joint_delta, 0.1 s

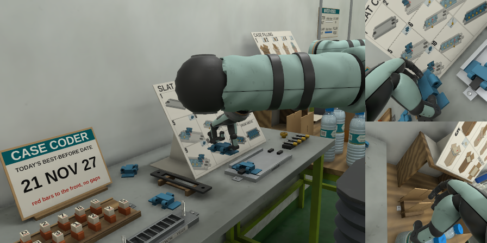R joints 46 90 -35 122 92 -109 125, 464 -404 151, 0 0 -100, 71 -70 0, 33, tips 13 8 92, 13 71 93, 5 37 62. L joints 79 69 -76 132 73 -88 110, 454 162 99, 0 0 -100, -100 8 0, 24, tips 13 -15 91, 13 -64 91, 5 -38 53. Torso joints 240. Base. Camera -29 846 395, 65 -71 -25, -74 -67 -5

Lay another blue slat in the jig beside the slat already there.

R500501501500500501499499t500500500i500500500m500500499 L526390475482516402620485t501490498i501509498m500500500 B500500500
